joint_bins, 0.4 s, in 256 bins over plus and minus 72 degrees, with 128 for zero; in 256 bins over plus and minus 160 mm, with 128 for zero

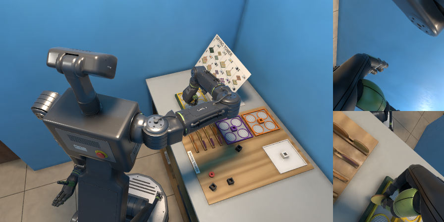R joints 85 49 -99 87 98 -75 -88, 487 -290 902, 26 -37 -89, -49 75 -45, 0, tips 15 41 124, 17 55 126, 7 45 63, -10 43 56, -22 42 51. L joints 9 18 -120 28 117 -98 -6, -144 284 701, -64 16 75, 77 15 62, 96, tips 15 12 123, 21 -106 124, 4 -106 125, -13 -107 122, -28 -104 102. Torso joints 456. Base. Camera -364 -386 1854, 61 19 -77, 29 -96 -1

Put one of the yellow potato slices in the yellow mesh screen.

128 108 120 126 103 128 154 0 128 128 128 128 128 128 128 128 128 128 128 128 128 128 128 128 128 128 128 128 128 128 255 128 128 128 128 128 128 128 128 128 128 128 128 128 128 128 128 128 128 128
